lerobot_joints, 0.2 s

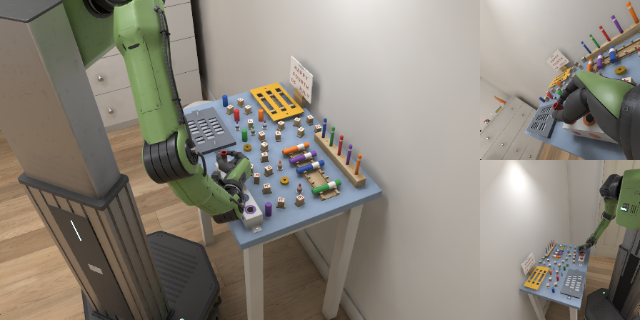R joints -46 27 73 57 104, 183 -280 88, 57 80 -18, 82 -58 -2, 7, tips 15 32 125, 15 63 125, 7 45 63, -10 42 56. Torso joints 837. Base. Camera -619 -710 927, 66 31 -69, 39 -92 -4
{"j1.pos": -45.8, "j2.pos": 27.4, "j3.pos": 72.7, "j4.pos": 57.0, "j5.pos": 103.6, "grip.pos": 7, "thumb_x.pos": 15.3, "thumb_y.pos": 31.9, "thumb_z.pos": 124.6, "index_x.pos": 15.3, "index_y.pos": 63.1, "index_z.pos": 125.3, "middle_x.pos": 6.6, "middle_y.pos": 44.9, "middle_z.pos": 62.6, "ring_x.pos": -10.0, "ring_y.pos": 42.4, "ring_z.pos": 56.5, "t1.pos": 837.0, "forward.pos": 0.0, "left.pos": 0.0, "turn_left.pos": 0.0}

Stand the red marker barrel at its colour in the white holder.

{"j1.pos": -48.7, "j2.pos": 31.7, "j3.pos": 79.2, "j4.pos": 51.6, "j5.pos": 106.9, "grip.pos": 13, "thumb_x.pos": 15.3, "thumb_y.pos": 27.0, "thumb_z.pos": 124.6, "index_x.pos": 15.3, "index_y.pos": 68.6, "index_z.pos": 125.3, "middle_x.pos": 6.6, "middle_y.pos": 45.0, "middle_z.pos": 63.6, "ring_x.pos": -10.0, "ring_y.pos": 41.9, "ring_z.pos": 57.5, "t1.pos": 837.1, "forward.pos": 0.0, "left.pos": 0.0, "turn_left.pos": 0.0}
